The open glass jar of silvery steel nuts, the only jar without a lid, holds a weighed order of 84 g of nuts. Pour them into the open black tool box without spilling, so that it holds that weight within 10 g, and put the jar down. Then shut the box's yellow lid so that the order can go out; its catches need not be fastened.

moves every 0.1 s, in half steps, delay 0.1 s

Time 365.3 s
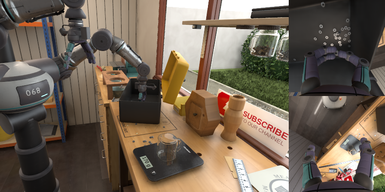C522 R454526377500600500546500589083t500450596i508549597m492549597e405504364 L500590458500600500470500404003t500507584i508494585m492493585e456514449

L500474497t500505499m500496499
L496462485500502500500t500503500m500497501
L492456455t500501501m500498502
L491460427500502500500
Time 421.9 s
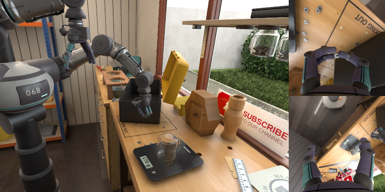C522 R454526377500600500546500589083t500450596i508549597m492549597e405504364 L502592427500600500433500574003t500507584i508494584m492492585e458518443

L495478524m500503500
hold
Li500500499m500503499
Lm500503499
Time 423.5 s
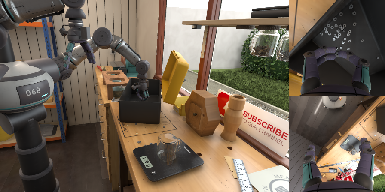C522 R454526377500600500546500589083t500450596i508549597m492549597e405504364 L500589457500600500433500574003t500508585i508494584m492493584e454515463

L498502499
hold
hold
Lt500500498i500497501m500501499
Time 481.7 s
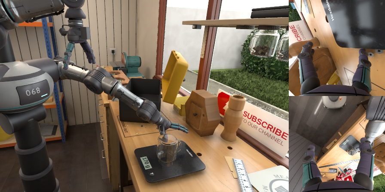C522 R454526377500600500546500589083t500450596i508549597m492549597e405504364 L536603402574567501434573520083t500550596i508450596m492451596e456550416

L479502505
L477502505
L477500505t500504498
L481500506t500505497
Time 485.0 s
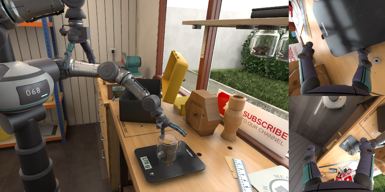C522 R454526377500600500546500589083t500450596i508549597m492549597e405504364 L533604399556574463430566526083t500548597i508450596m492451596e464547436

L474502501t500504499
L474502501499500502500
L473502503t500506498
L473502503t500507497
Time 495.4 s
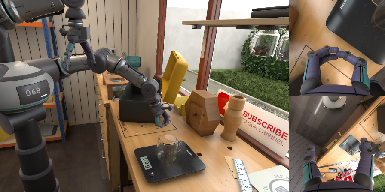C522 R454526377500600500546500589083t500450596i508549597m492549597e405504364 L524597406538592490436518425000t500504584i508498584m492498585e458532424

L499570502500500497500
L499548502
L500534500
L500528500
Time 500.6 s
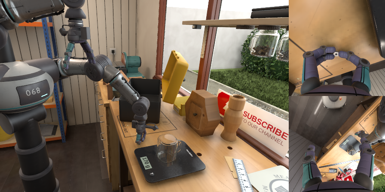C522 R454526377500600500546500589083t500450596i508549597m492549597e405504364 L499616407500600500467500405006t500509584i508492584m492491585e457538418

hold
Lm500501500
Lt500499501i500501501m500502501
Lt500499500m500501500
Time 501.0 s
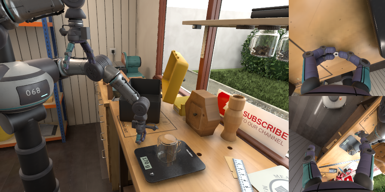C522 R454526377500600500546500589083t500450596i508549597m492549597e405504364 L499616407500600500467500405005t500508583i508493584m492491584e457538418

hold
L500498500t500498499m500501499
L500496500i500501499
L500492500t500500501i500501500m500501500
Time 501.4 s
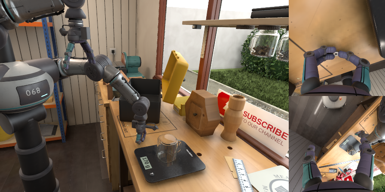C522 R454526377500600500546500589083t500450596i508549597m492549597e405504364 L499615407500600500467500405004t500507583i508493585m492492584e457538418

L499482504t500499500
L499456529t500499499i500501500
L499432553t500498499
L498424562t500499500i500499500m500502500
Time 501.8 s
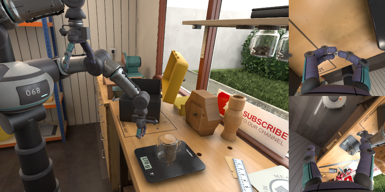C522 R454526377500600500546500589083t500450596i508549597m492549597e405504364 L500610409500600500467500405003t500507584i508494584m492492585e457533419

L498450540m500503500
L500482514
Lm500503499
Lm500503499
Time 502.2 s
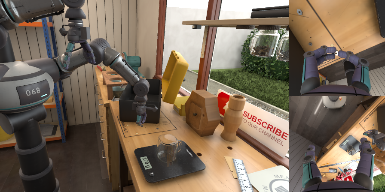C522 R454526377500600500546500589083t500450596i508549597m492549597e405504364 L499600418500600500467500405003t500507584i508493584m492492586e455523424

Lm500503499
hold
hold
Lm500503498
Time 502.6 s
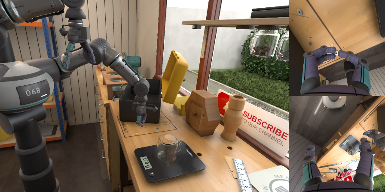C522 R454526377500600500546500589083t500450596i508549597m492549597e405504364 L499600418500600500467500405003t500507585i508493584m492493586e455523424

hold
Lt500499499
hold
Lm500503498
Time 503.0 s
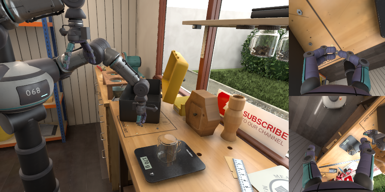C522 R454526377500600500546500589083t500450596i508549597m492549597e405504364 L499600418500600500467500405003t500508585i508493584m492494585e455523424

hold
Lt500498498
hold
Lt500499499m500501500
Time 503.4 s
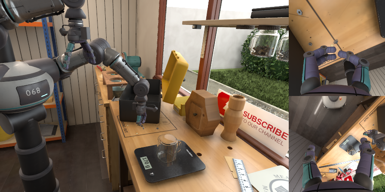C522 R454526377500600500546500589083t500450596i508549597m492549597e405504364 L499600418500600500467500405001t500507584i508493584m492495584e455523424

Lm500498501
Lt500501501
hold
hold
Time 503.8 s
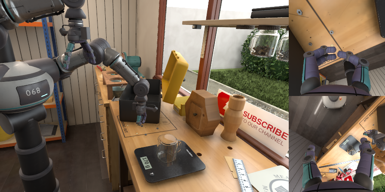C522 R454526377500600500546500589083t500450596i508549597m492549597e405504364 L499600418500600500467500405001t500506583i508493584m492495584e455523424

hold
L500484507
L500468517
L502448531
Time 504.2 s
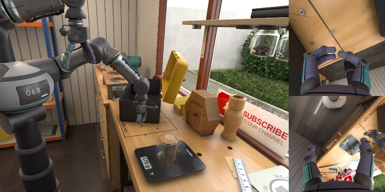C522 R454526377500600500546500589083t500450596i508549597m492549597e405504364 L499599418500600500467500405002t500507584i508493584m492494584e455523424

L503432544
L503430558
L503442571
L506464585
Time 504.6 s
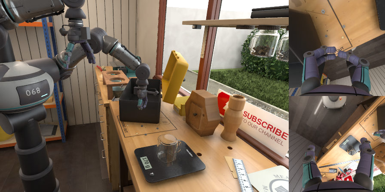C522 R454526377500600500546500589083t500450596i508549597m492549597e405504364 L500584430500600500467500405002t500507584i508493584m492494584e452514430

L506482592
L506496595
L506510592
L504536574
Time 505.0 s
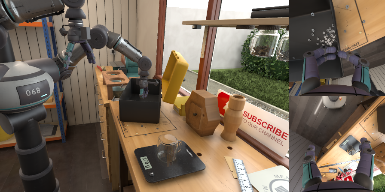C522 R454526377500600500546500589083t500450596i508549597m492549597e405504364 L501581450500600500467500405002t500507584i508493584m492494584e453511442

L504560550
L501558526
L500542507
L500522500
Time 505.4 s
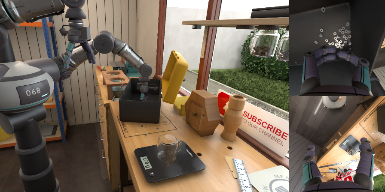C522 R454526377500600500546500589083t500450596i508549597m492549597e405504364 L502591459500600500467500405002t500507584i508493584m492494584e457517449

hold
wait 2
Lt500504500i500497500m500496500
Lt500505500i500495500m500494500
hold
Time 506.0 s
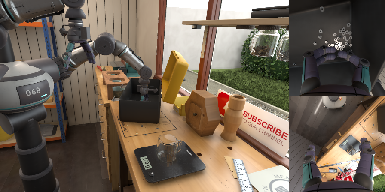C522 R454526377500600500546500589083t500450596i508549597m492549597e405504364 L502594459500600500467500405005t500509584i508492584m492492584e458518449

hold
hold
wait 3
L498480499
L498460496
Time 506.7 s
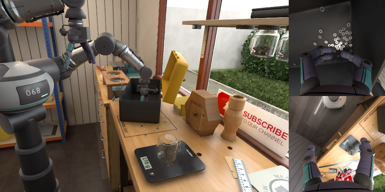C522 R454526377500600500546500589083t500450596i508549597m492549597e405504364 L502594459500600500467500405013t500512584i508488585m492488584e458518449

L502440477
L504432453
L506450426
L508478405
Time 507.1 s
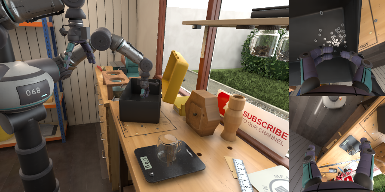C522 R454526377500600500546500589083t500450596i508549597m492549597e405504364 L503582454500600500467500406013t500512584i508488585m492488584e455512445

L510494397
L510502397
L510520404
L507542417
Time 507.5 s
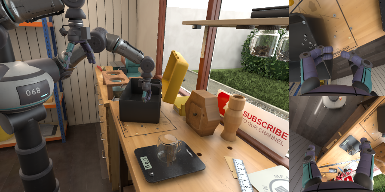C522 R454526377500600500546500589083t500450596i508549597m492549597e405504364 L505580432500600500467500405013t500512584i508488585m492488584e454514433

L505570447
L502592477
L500600493
L500596500
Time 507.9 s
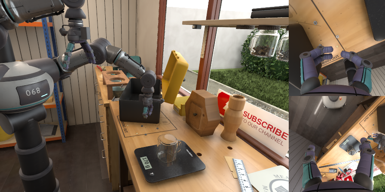C522 R454526377500600500546500589083t500450596i508549597m492549597e405504364 L506594420500600500467500405013t500512584i508488585m492488584e457525426

L499574502
L500550500
L500526500
hold
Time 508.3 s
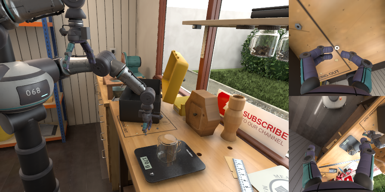C522 R454526377500600500546500589083t500450596i508549597m492549597e405504364 L506611420500600500467500405013t500512584i508488585m492488584e460536426

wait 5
L500498500
hold
hold
L499510502
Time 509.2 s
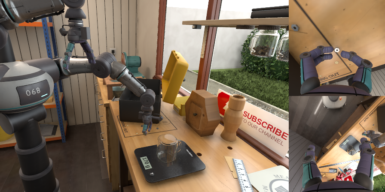C522 R454526377500600500546500589083t500450596i508549597m492549597e405504364 L506612420500600500467500405013t500512584i508488585m492488584e461537426

L499518502500498500500
L498518499
L498512499
hold
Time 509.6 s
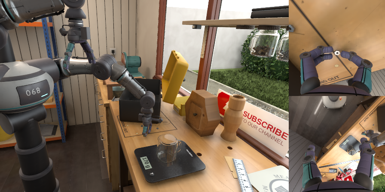C522 R454526377500600500546500589083t500450596i508549597m492549597e405504364 L506615420500600500468500405013t500512584i508488585m492488584e461539426

L499502502
Lt500498500i500501500m500501500
Lt500495500i500505500m500505500
hold
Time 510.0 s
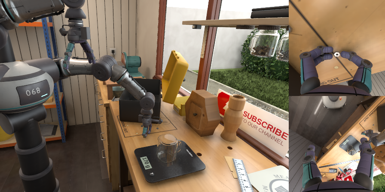C522 R454526377500600500546500589083t500450596i508549597m492549597e405504364 L506616420500600500468500405012t500512584i508488584m492488584e461540426

hold
Lt500499499i500501499m500501499
hold
L500500500t500499499m500501499
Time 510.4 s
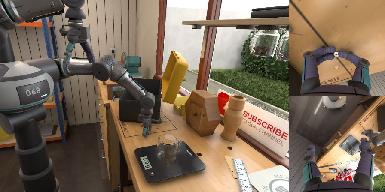C522 R454526377500600500546500589083t500450596i508549597m492549597e405504364 L506615420500600500468500405005t500508584i508493584m492491585e461540426

Li500501500
Lt500500501i500500501m500501501
Lt500499500m500501500
hold
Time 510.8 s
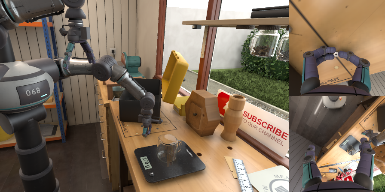C522 R454526377500600500546500589083t500450596i508549597m492549597e405504364 L506616420500600500468500405005t500508583i508493584m492491584e461540426

L500498500t500498499i500501499
L500494500i500501499m500502499
L500490500
L498482503
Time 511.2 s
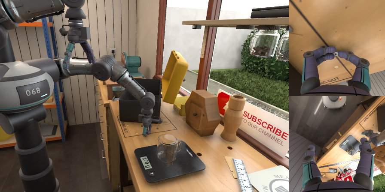C522 R454526377500600500546500589083t500450596i508549597m492549597e405504364 L506615420500600500468500405004t500507583i508493584m492491585e461540426

L492450519t500501501i500499501m500501500
L488414534t500499499i500501500
L487398542t500499499
L486400547i500501500m500502499
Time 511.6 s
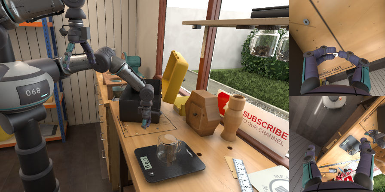C522 R454526377500600500546500589083t500450596i508549597m492549597e405504364 L505607423500600500468500405004t500508584i508493584m492492585e459529428

L485408556
L486418568t500499500
L487444587
L491474599
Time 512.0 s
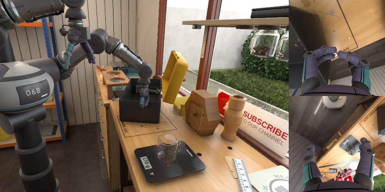C522 R454526377500600500546500589083t500450596i508549597m492549597e405504364 L502584436500600500468500405003t500507583i508494584m492492585e453513435

L492506597t500500501i500500501m500502500
L492530587
L496542554m500503500
L498542520
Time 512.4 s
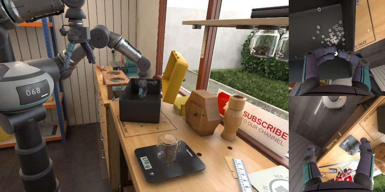C522 R454526377500600500546500589083t500450596i508549597m492549597e405504364 L500584457500600500468500405003t500508584i508494585m492492585e454511447

L500526503
hold
L500500500m500502499
Lt500499499m500503498
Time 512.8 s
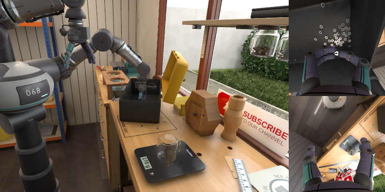C522 R454526377500600500546500589083t500450596i508549597m492549597e405504364 L500590459500600500468500405003t500508585i508494585m492493586e456514449

hold
hold
Lt500498499
hold
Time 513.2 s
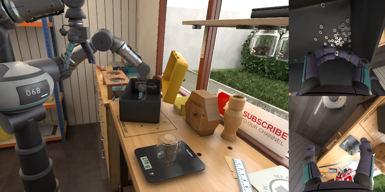C522 R454526377500600500546500589083t500450596i508549597m492549597e405504364 L500590459500600500468500405003t500508585i508494585m492494585e456514449

hold
hold
hold
Lt500498498m500502498
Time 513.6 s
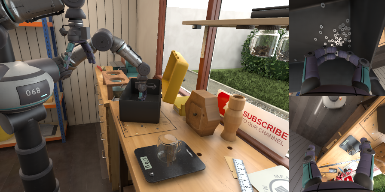C522 R454526377500600500546500589083t500450596i508549597m492549597e405504364 L500590459500600500468500405003t500508585i508494585m492493585e456514449

hold
hold
L500498500t500499499i500498500m500502498
L500492500t500498500i500502500m500503499
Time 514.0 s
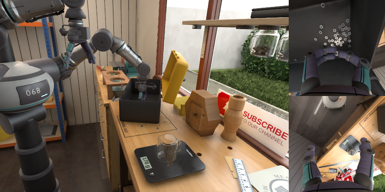C522 R454526377500600500546500589083t500450596i508549597m492549597e405504364 L500590459500600500468500405003t500507584i508494585m492493585e456514449

L500476500501498496500t500495500i500505500m500505500
L503462495503494492500
L522456472506488482500i500505499m500506499
L547458448509482470500t500501500i500506500m500501499
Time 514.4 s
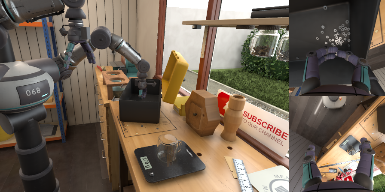C522 R454526377500600500546500589083t500450596i508549597m492549597e405504364 L500585459503600501470502405000t500505585i508497585m492494586e454512448

L565474433514478463500t500499499i500502499m500502499
L571494428514476463500t500498498i500502498
L569514427511476464500t500497498m500502499
L563532432510480465500i500501499
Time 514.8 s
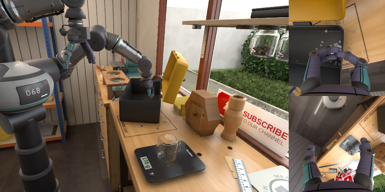C522 R454526377500600500546500589083t500450596i508549597m492549597e405504364 L511580448524597511485515402000t500505584i508500585m492497585e453513433

L542562454507486476500
L519590477505492486500
L506600492503496492500
L500598500502496494500
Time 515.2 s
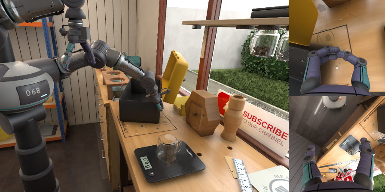C522 R454526377500600500546500589083t500450596i508549597m492549597e405504364 L523593435542588522502523403000t500504584i508499585m492498585e456528422

L499578502
L499554502
L499538502
L500528500501500498500
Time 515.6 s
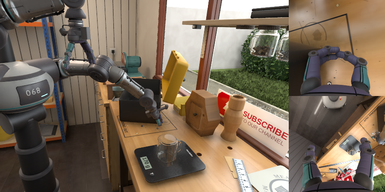C522 R454526377500600500546500589083t500450596i508549597m492549597e405504364 L523610435544587523505523403000t500504584i508499585m492498585e459541421

L500518500
L498512499500500500500
L496506499497500505500
L491502496494500508500
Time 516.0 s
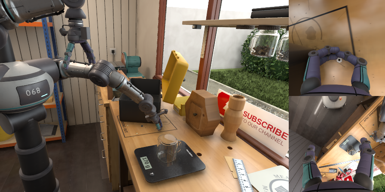C522 R454526377500600500546500589083t500450596i508549597m492549597e405504364 L523614435544586524505524403000t500504584i508499585m492497584e459545421

L481502492491500516500
L475502487488500524500
L472502485487500525500
L472500485486500527500
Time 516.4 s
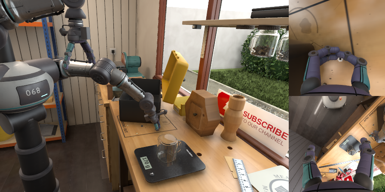C522 R454526377500600500546500589083t500450596i508549597m492549597e405504364 L520615434534592518503518402000t500504584i508499585m492498584e460543424

L470500486486500527500
L472500485486500527500
L473500486486500527500
L475500487488500524500
